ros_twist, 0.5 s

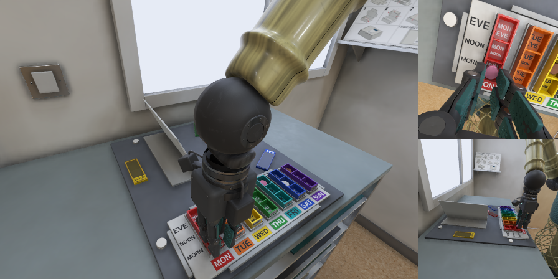R 560 49 68, 1 0 -100, -30 -95 -1, 19. Base. Camera 447 229 398, 52 -67 -53, -77 -64 4

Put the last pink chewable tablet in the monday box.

twist: {linear: {x: -0.003, y: -0.001, z: -0.002}, angular: {x: 0.00, y: 0.00, z: 0.00}}
gripper: {position: 0.018}
cmd_vel: {linear: {x: 0.000, y: 0.000}, angular: {z: 0.000}}
